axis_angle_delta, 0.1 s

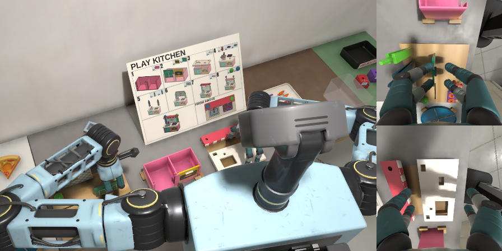R 417 -130 71, 0 0 -100, -97 -23 0, 102, tips 19 -59 131, 19 59 131, -19 59 131, -19 -59 131. L 334 313 100, 1 -1 -100, -96 -27 0, 20, tips 19 18 131, 19 -18 131, -19 -18 131, -19 18 131. Base. Camera -221 255 1109, 58 -16 -80, -18 -98 7

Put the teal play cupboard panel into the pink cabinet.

right position: 0.0 0.0 0.0; gripper: 10.2; thumb: 0.0 0.0 0.0; index: 0.0 0.0 0.0; middle: 0.0 0.0 0.0; ring: 0.0 0.0 0.0
left position: -0.1 1.2 -0.1; rotation: 0.93 0.30 0.22 0.3; gripper: 2.0; index: 0.0 0.0 0.0; middle: 0.0 0.0 0.0; ring: 0.0 0.1 0.0
base: 0.0 0.0 0.0
